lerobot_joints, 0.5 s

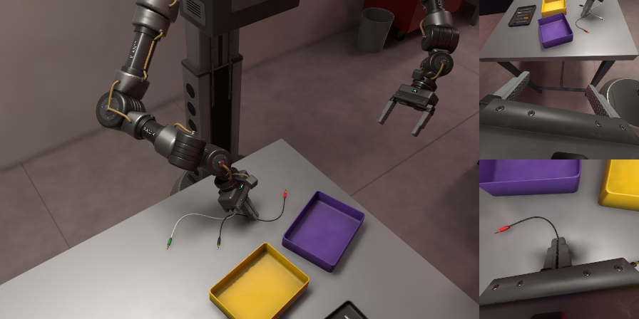R joints 16 43 -22 96 -56 -33 -122, 533 -330 16, 48 29 -83, 51 -86 0, 2. L joints 81 40 -111 83 -17 25 -140, 610 151 150, 16 -78 -61, -95 6 -32, 110. Torso joints 862. Base. Camera 1079 -846 995, -54 45 -71, 62 79 3
{"right_j1.pos": 16.5, "right_j2.pos": 42.6, "right_j3.pos": -22.2, "right_j4.pos": 95.7, "right_j5.pos": -55.7, "right_j6.pos": -32.7, "right_j7.pos": -122.5, "right_grip.pos": 2, "left_j1.pos": 81.0, "left_j2.pos": 39.6, "left_j3.pos": -111.0, "left_j4.pos": 82.8, "left_j5.pos": -16.8, "left_j6.pos": 24.7, "left_j7.pos": -139.6, "left_grip.pos": 100, "t1.pos": 862.2, "forward.pos": 0.0, "left.pos": 0.0, "turn_left.pos": 0.0}

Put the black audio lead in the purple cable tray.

{"right_j1.pos": 19.6, "right_j2.pos": 43.8, "right_j3.pos": -20.8, "right_j4.pos": 100.1, "right_j5.pos": -63.2, "right_j6.pos": -33.4, "right_j7.pos": -115.1, "right_grip.pos": 4, "left_j1.pos": 81.1, "left_j2.pos": 39.7, "left_j3.pos": -111.0, "left_j4.pos": 82.9, "left_j5.pos": -16.9, "left_j6.pos": 24.7, "left_j7.pos": -139.5, "left_grip.pos": 100, "t1.pos": 860.8, "forward.pos": 0.1, "left.pos": 0.0, "turn_left.pos": 0.0}
